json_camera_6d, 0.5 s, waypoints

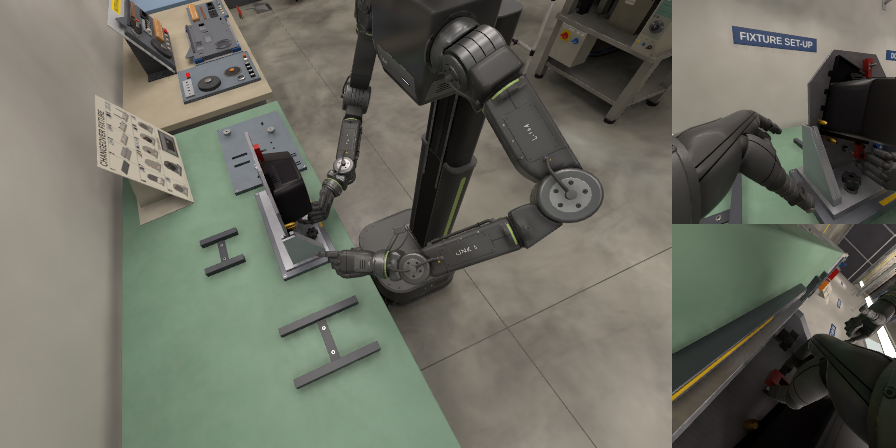R -104 -20 940, -94 35 -3, 32 81 -49, 6, tips 13 26 104, 13 51 105, 5 38 53, -8 36 47, -18 35 42. L 0 70 769, -48 -8 87, 87 -6 48, 61, tips 13 11 103, 13 -89 104, 6 -37 63, -8 -34 55, -18 -33 50. Base. Camera 1701, -11 -57 -82
{"right": {"position": [-0.104, -0.020, 0.940], "rotation": [0.151, 0.467, 0.871, 0.317, 0.812, -0.490], "gripper": 0.006, "thumb": [0.013, 0.026, 0.104], "index": [0.013, 0.051, 0.105], "middle": [0.005, 0.038, 0.053], "ring": [-0.008, 0.036, 0.047], "little": [-0.018, 0.035, 0.042]}, "left": {"position": [0.000, 0.070, 0.769], "rotation": [-0.013, -0.995, -0.098, 0.874, -0.059, 0.481], "gripper": 0.061, "thumb": [0.013, 0.011, 0.103], "index": [0.013, -0.089, 0.104], "middle": [0.006, -0.037, 0.063], "ring": [-0.008, -0.034, 0.055], "little": [-0.018, -0.033, 0.050]}, "base": [0.000, 0.000, 0.000]}

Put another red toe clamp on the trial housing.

{"right": {"position": [-0.116, -0.016, 0.938], "rotation": [0.080, 0.499, 0.863, 0.416, 0.770, -0.484], "gripper": 0.000, "thumb": [0.015, 0.045, 0.097], "index": [0.016, 0.032, 0.097], "middle": [0.005, 0.038, 0.053], "ring": [-0.008, 0.036, 0.047], "little": [-0.018, 0.035, 0.042]}, "left": {"position": [0.000, 0.070, 0.769], "rotation": [-0.013, -0.995, -0.098, 0.874, -0.059, 0.482], "gripper": 0.061, "thumb": [0.013, 0.010, 0.103], "index": [0.014, -0.089, 0.104], "middle": [0.006, -0.037, 0.063], "ring": [-0.009, -0.034, 0.055], "little": [-0.018, -0.033, 0.050]}, "base": [0.000, 0.000, 0.000]}
